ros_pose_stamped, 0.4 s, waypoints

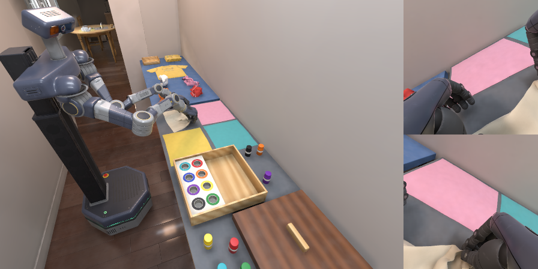R 647 -85 27, 4 17 -98, 100 -4 3, 0, tips 17 42 125, 22 54 127, 4 47 124, -12 47 122, -27 49 109. L 640 70 26, 25 -18 -95, -97 -1 -25, 50, tips 15 -14 124, 21 -79 126, 4 -79 125, -12 -80 121, -28 -82 109. Base. Camera 334 -1105 750, 28 73 -63, 93 -36 -1
right_pose: {position: {x: 0.6473, y: -0.0851, z: 0.0271}, orientation: {x: -0.718, y: -0.690, z: -0.075, w: 0.048}}
right_gripper: {position: 0.0000}
right_thumb: {thumb_x: 0.0173, thumb_y: 0.0418, thumb_z: 0.1248}
right_index: {index_x: 0.0217, index_y: 0.0537, index_z: 0.1266}
right_middle: {middle_x: 0.0038, middle_y: 0.0465, middle_z: 0.1241}
right_ring: {ring_x: -0.0125, ring_y: 0.0469, ring_z: 0.1216}
right_little: {little_x: -0.0273, little_y: 0.0490, little_z: 0.1091}
left_pose: {position: {x: 0.6399, y: 0.0699, z: 0.0256}, orientation: {x: -0.692, y: 0.705, z: -0.153, w: 0.027}}
left_gripper: {position: 0.0504}
left_thumb: {thumb_x: 0.0150, thumb_y: -0.0139, thumb_z: 0.1244}
left_index: {index_x: 0.0212, index_y: -0.0792, index_z: 0.1256}
left_middle: {middle_x: 0.0038, middle_y: -0.0792, middle_z: 0.1250}
left_ring: {ring_x: -0.0123, ring_y: -0.0799, ring_z: 0.1213}
left_little: {little_x: -0.0277, little_y: -0.0821, little_z: 0.1090}
base: {forward: 0.0000, left: 0.0000, turn_left: 0.000}

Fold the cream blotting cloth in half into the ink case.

right_pose: {position: {x: 0.6466, y: -0.0849, z: 0.0270}, orientation: {x: -0.719, y: -0.690, z: -0.072, w: 0.049}}
right_thumb: {thumb_x: 0.0167, thumb_y: 0.0606, thumb_z: 0.1175}
right_index: {index_x: 0.0197, index_y: 0.0378, index_z: 0.1207}
right_middle: {middle_x: 0.0042, middle_y: 0.0441, middle_z: 0.1229}
right_ring: {ring_x: -0.0125, ring_y: 0.0478, ring_z: 0.1216}
right_little: {little_x: -0.0272, little_y: 0.0490, little_z: 0.1091}
left_pose: {position: {x: 0.6399, y: 0.0699, z: 0.0236}, orientation: {x: -0.692, y: 0.704, z: -0.154, w: 0.028}}
left_gripper: {position: 0.0501}
left_thumb: {thumb_x: 0.0151, thumb_y: -0.0141, thumb_z: 0.1243}
left_index: {index_x: 0.0212, index_y: -0.0794, index_z: 0.1256}
left_middle: {middle_x: 0.0040, middle_y: -0.0792, middle_z: 0.1254}
left_ring: {ring_x: -0.0125, ring_y: -0.0799, ring_z: 0.1217}
left_little: {little_x: -0.0276, little_y: -0.0823, little_z: 0.1091}
base: {forward: -0.0003, left: 0.0007, turn_left: 0.000}
